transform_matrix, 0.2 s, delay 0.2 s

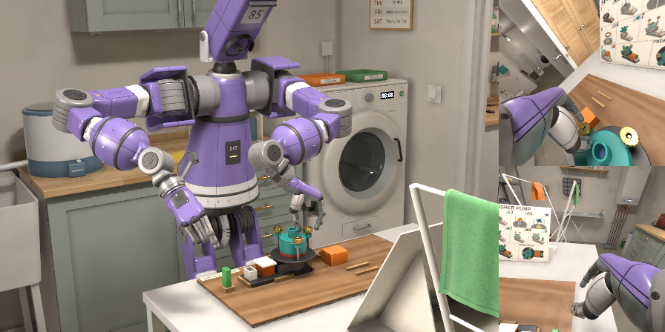R 477 -298 165, 13 45 -88, 96 -27 0, 20, tips 15 23 125, 15 71 126, 7 43 74, -10 41 65. L 435 -3 125, 0 0 -100, -30 -95 0, 17, tips 15 -24 124, 15 -70 125, 6 -43 74, -10 -40 66. Base. Camera 1665 -889 665, -84 49 -24, 51 86 -3
right matrix: 0.238 0.963 0.130 0.477 0.849 -0.271 0.453 -0.298 0.472 0.003 -0.882 0.165; gripper: 0.020; thumb: 0.015 0.023 0.125; index: 0.015 0.071 0.126; middle: 0.007 0.043 0.074; ring: -0.010 0.041 0.065
left matrix: 0.954 -0.301 -0.002 0.435 -0.301 -0.954 0.004 -0.003 -0.003 -0.003 -1.000 0.125; gripper: 0.017; thumb: 0.015 -0.024 0.124; index: 0.015 -0.070 0.125; middle: 0.006 -0.043 0.074; ring: -0.010 -0.040 0.066
base: 0.000 0.000 0.000

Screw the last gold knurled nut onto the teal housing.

right matrix: 0.238 0.963 0.130 0.477 0.849 -0.271 0.453 -0.299 0.472 0.002 -0.882 0.165; gripper: 0.019; index: 0.015 0.070 0.126; middle: 0.007 0.043 0.073
left matrix: 0.947 -0.322 -0.001 0.435 -0.322 -0.947 -0.001 -0.003 -0.001 0.002 -1.000 0.124; gripper: 0.008; thumb: 0.015 -0.031 0.124; index: 0.015 -0.062 0.126; middle: 0.006 -0.043 0.075
